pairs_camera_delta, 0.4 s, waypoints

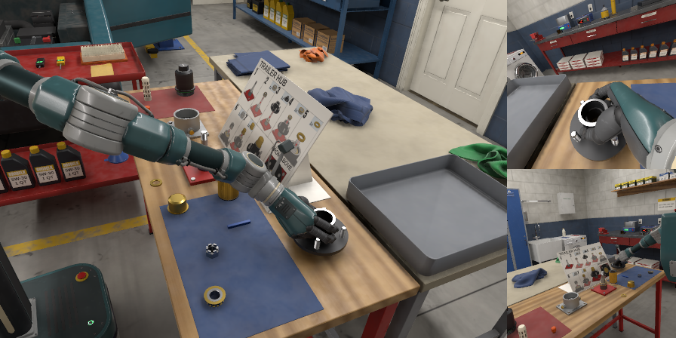R 167 127 835, 72 38 58, 33 55 -77, 43, tips 14 13 124, 24 68 125, 6 74 126, -10 43 56, -22 41 51. Base. Camera 633, 4 -82 -57

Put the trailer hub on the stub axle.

position x=-63 y=-83 z=-45 rotation rx=-0.6 ry=+0.6 rz=+1.3 grip=-15 thumb thumb_x=+6 thumb_y=+35 thumb_z=-8 index index_x=-2 index_y=-18 index_z=-6 middle middle_x=+0 middle_y=-19 middle_z=-7 ring ring_x=+0 ring_y=-1 ring_z=+1 little little_x=+0 little_y=+0 little_z=+0 | base forward=+0 left=+0 turn_left=+0.0
